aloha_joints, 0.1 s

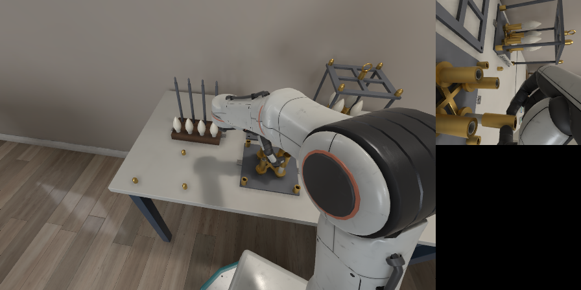R joints -46 19 106 -86 105 41, 483 155 938, -24 -67 -70, 92 -39 6, 8, tips 24 44 154, 25 84 157, 9 63 90, -15 61 80, -31 59 73. Torso joints 424. Base. Head 27 49. Camera 10 192 1487, 58 29 -76, 45 -89 0
[-0.799, 0.333, 1.858, -1.502, 1.830, 0.710, 0.06, 0.024, 0.044, 0.154, 0.025, 0.084, 0.157, 0.009, 0.063, 0.090, -0.015, 0.061, 0.080, -0.031, 0.059, 0.073, 0.424, 0.000, 0.000, 0.000, 0.464, 0.861]

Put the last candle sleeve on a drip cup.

[-0.800, 0.369, 1.880, -1.484, 1.779, 0.785, 0.00, 0.025, 0.051, 0.152, 0.026, 0.077, 0.153, 0.009, 0.064, 0.089, -0.015, 0.061, 0.080, -0.030, 0.059, 0.073, 0.424, 0.000, 0.000, 0.000, 0.464, 0.861]
